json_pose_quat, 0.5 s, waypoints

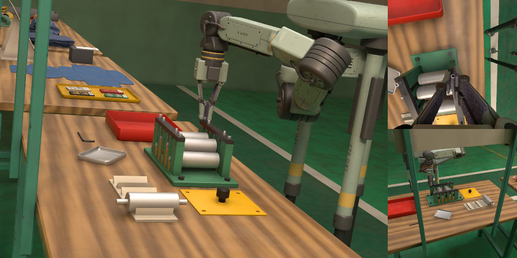R 499 -34 133, 0 0 -100, -97 24 0, 6. Base. Camera 1220 1562 474, -39 -90 -22, -92 37 13
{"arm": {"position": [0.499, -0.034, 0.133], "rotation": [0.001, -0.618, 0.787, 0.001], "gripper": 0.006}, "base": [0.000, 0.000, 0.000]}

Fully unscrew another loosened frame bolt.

{"arm": {"position": [0.498, -0.032, 0.133], "rotation": [0.002, -0.950, 0.313, 0.001], "gripper": 0.007}}
